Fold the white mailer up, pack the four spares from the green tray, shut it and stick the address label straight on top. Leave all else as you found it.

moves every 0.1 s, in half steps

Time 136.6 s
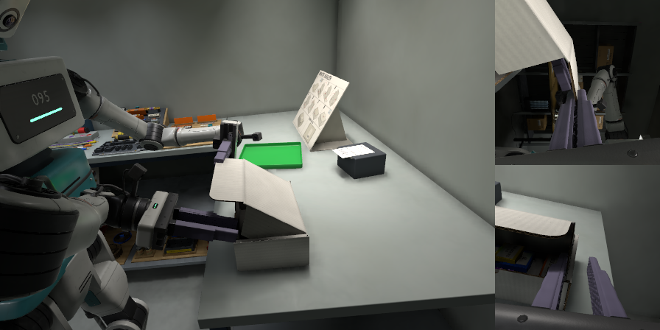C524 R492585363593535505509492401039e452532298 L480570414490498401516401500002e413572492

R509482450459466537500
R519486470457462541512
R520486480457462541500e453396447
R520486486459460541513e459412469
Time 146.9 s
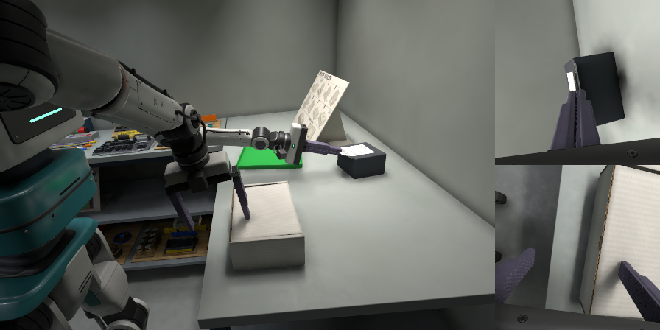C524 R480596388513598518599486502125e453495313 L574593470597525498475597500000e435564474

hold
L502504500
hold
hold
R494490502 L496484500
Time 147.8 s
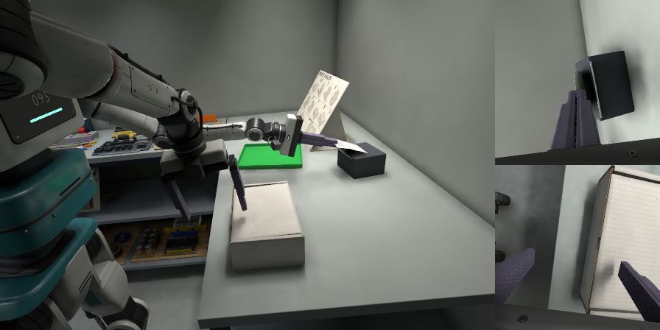C524 R479588389512598517599487502124e451492311 L569584469597526498474597501000e429568479

R540462479502500498500e491488478 L429456448500506502500
R553470473502500498492e493498476 L418466424498510504500e448536513
R555476471502500498500e497506478 L414474408498510504500
R551480475502500498492e498508482 L412478404500508504500
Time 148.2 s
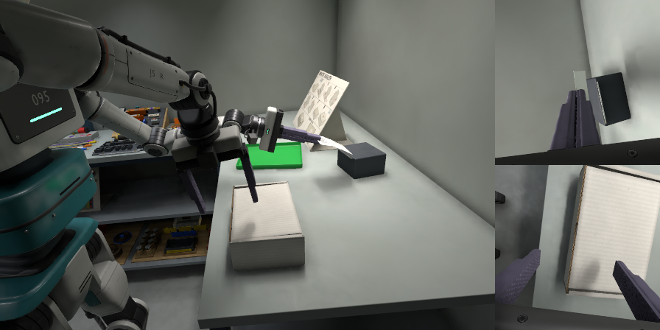C524 R489581383513597519599486502108e450491306 L551575454595529493471596502000e418576482

R544482479504498498500e498508486 L410480402500508504500
R540484481504498496492 L410482402
R540486483 L412488402500504502500
R538490483504500496492 L412494400500504500500
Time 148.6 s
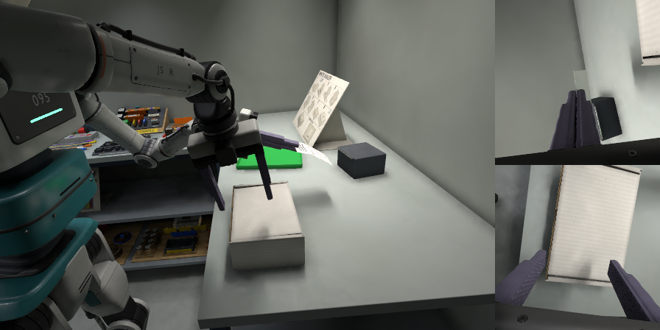C524 R498577379515597521599484503092e450493303 L532572433595531489469595503000e411583477

R534494485504500496500 L414502398500504498500
R532494485504500496492 L416512396500504498500
R528496487502500494500 L418518396500504498500
R532498487502500494492 L422520396500506496500
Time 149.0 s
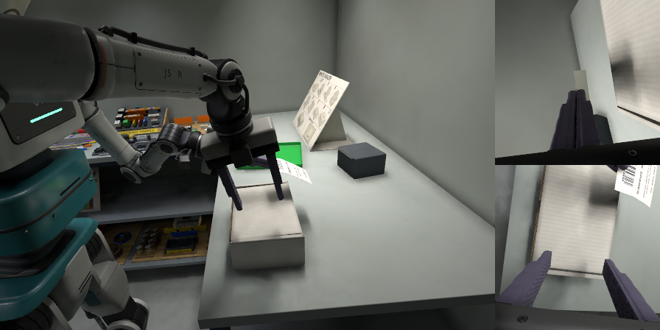C524 R505576376518595524598481502076e450495301 L513574411595530487471596504000e402591465

R534498487504500492500 L426520402500506494500
R532500487504500492492 L438516419498506496500
R524502491502500494500e500500498 L451508439498506496500
R514502496500500496492 L475504467
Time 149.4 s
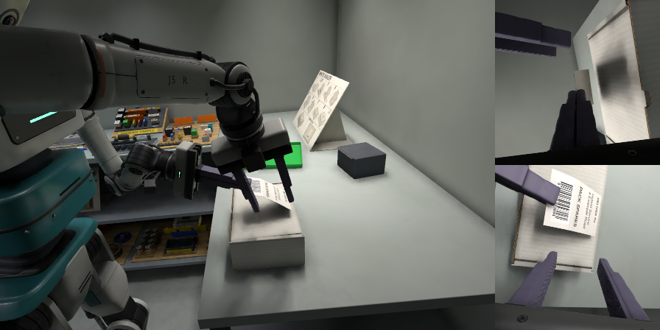C524 R512576373522594527597477502060e450497299 L499577393595526483475597505000e392595455

L492502490
R500502500500500500492 L500502500500502502500
hold
R500500500500500500492
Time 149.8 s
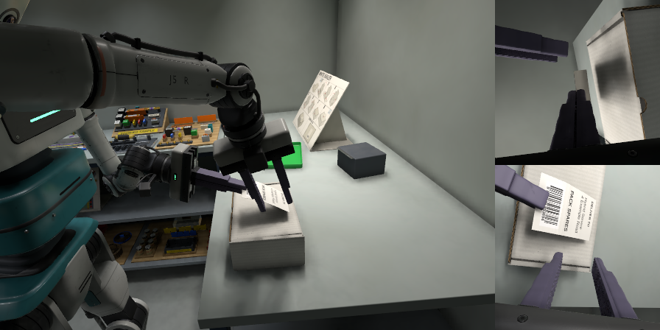C524 R513576373523594527597476502044e450497299 L498577392595526482474596505000e392595455

hold
R500500500500500500492
hold
R500500500500500500492
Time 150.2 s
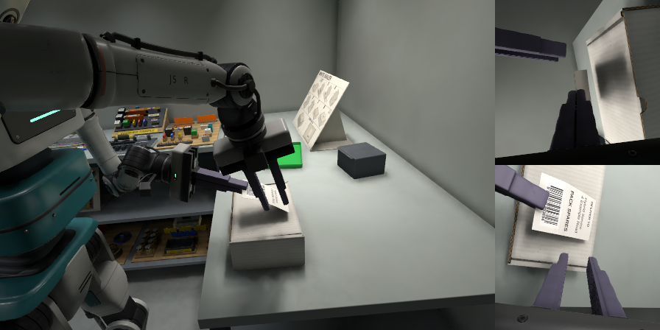C524 R513576373523594527597476502028e450497299 L498577392595526482474596505000e392595455

hold
R500500500500500500492
hold
R500500500500500500497 L500498500
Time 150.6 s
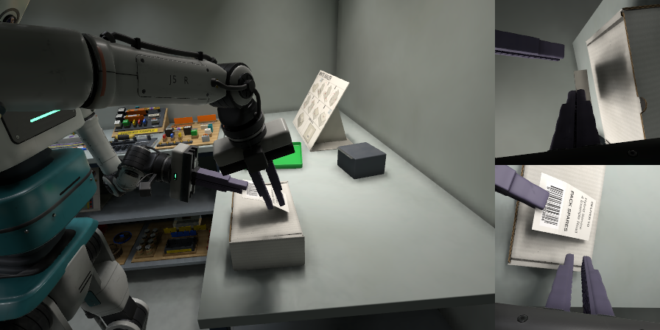C524 R513576373523594527597476502012e450497299 L498577392595526482474596505000e392595455

L500508498
L496526498500498500500
R504508516500500504500 L492540498
R511520542500500510500 L488542500500498500500
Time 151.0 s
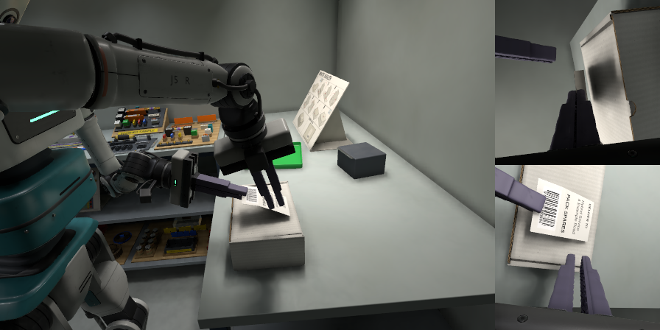C524 R513577374522594527597477502009e450497301 L497582391595526483474596505000e389596455

R518532568500498518500 L486542502
R524540587497498522500 L488542500
R514544576500498520500 L492532500
R501544548500500516500 L496514500
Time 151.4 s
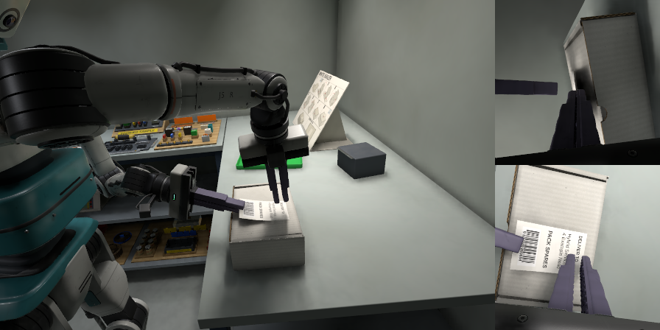C524 R517585391506596526600492504009e457509323 L495590392595526483474597505000e383596456

R494540520500502512500
R488536506500500508500e504522520
R490524500500500506500e498508504
R496510500
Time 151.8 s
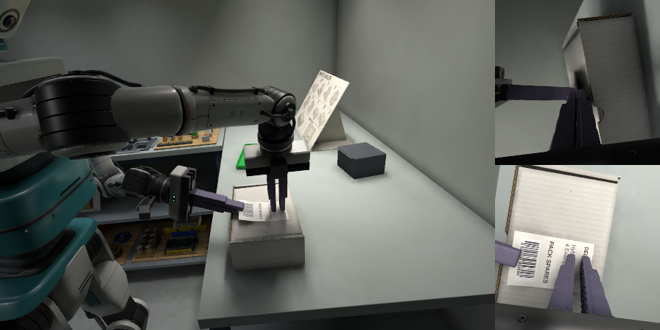C524 R515593393499597526600500503009e458514329 L494590391595526483474596505000e383596456

L500496500500500500513
L500492500
L500492500
L500496500
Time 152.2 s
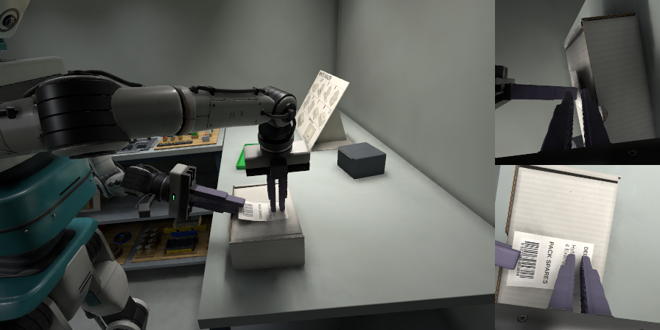C524 R515593393499597526600500503009e458514329 L495589391595526483474596505013e384596456

L486494504
L462488511e478500519
R500498500 L463482537500496506500e485496530
R500488500 L488478576502490516500
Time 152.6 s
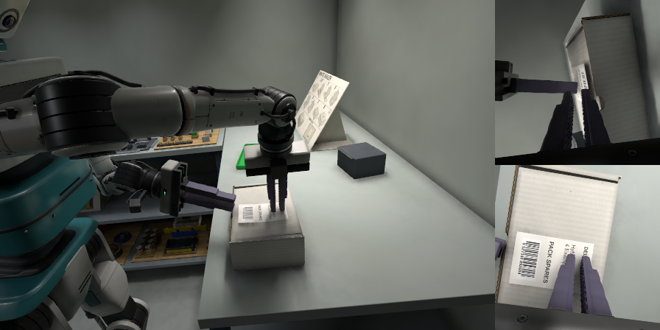C524 R514593393499597526600500503009e458514329 L489587395595528484472596504013e381596460

R492480500 L512474604503488524503
R474478497 L521472615503488528500
R460488497 L529476615503490526500
R456502497 L539482613504494520500
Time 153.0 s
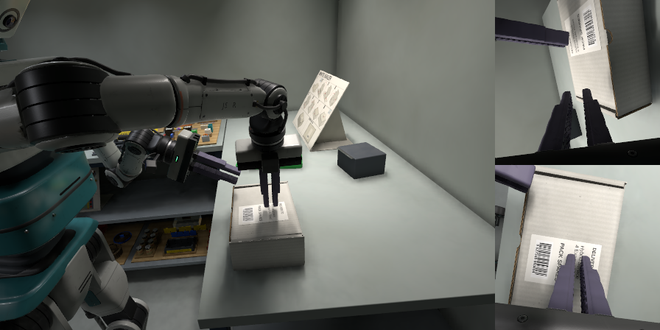C524 R509589393499597526600500503009e458510324 L493581419589546492454589504016e390593469

R466514499 L545488611502498516503
R486518500 L548492609502498514500
R496518500e500502502 L544492597500498512500
R500514500 L536492577500500508500
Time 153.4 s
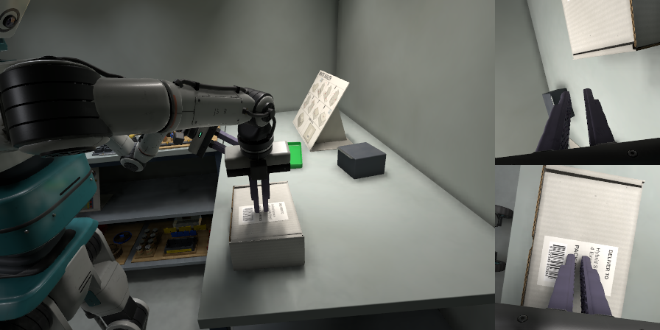C524 R505592393499597526600500503009e457510320 L503579443583555494445583504019e398585483

L523496551500500506500
L509498522
R500496500
R500486500
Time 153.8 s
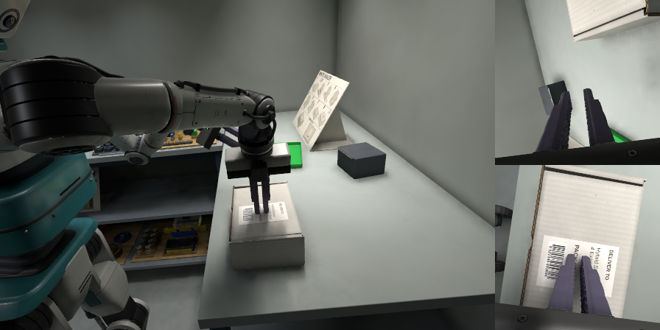C524 R505593393499597526600500503009e457510321 L506578450581558494442582504019e399582487

R490478500
R472478499
R460488499
R458504497
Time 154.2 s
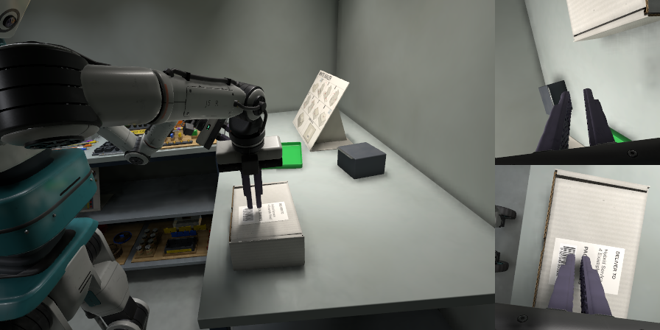C524 R500589393499597526600500503009e456506317 L506578449582557494443582504019e399583487

R468516497
R484518500
R496516500e500502500
R500512500e500498504
